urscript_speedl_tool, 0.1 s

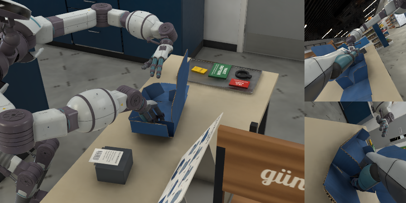R -16 1051 1314, 45 87 -20, 27 8 96, 0, tips 22 49 152, 28 67 154, 7 64 153. L -14 997 1633, -8 89 -46, 13 46 88, 38, tips 83 -121 95, 37 -172 125, 6 -186 129. Base. Camera 1084, -3 57 82, 100 4 0

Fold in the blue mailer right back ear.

speedl(in_tool([0.000, 0.000, 0.000, 0.00, 0.00, 0.00]), a=5) # right
rq_move(255) # right
set_thumb([0.000, 0.000, 0.000]) # right
set_index([0.000, 0.000, 0.000]) # right
set_middle([0.000, 0.000, 0.000]) # right
speedl(in_tool([0.000, 0.000, 0.000, 0.00, 0.00, 0.00]), a=5) # left
rq_move(178) # left
set_thumb([-0.022, -0.002, 0.004]) # left
set_index([0.000, 0.000, 0.000]) # left
set_middle([0.000, 0.000, 0.000]) # left
set_base([0.000, 0.000, 0.00])
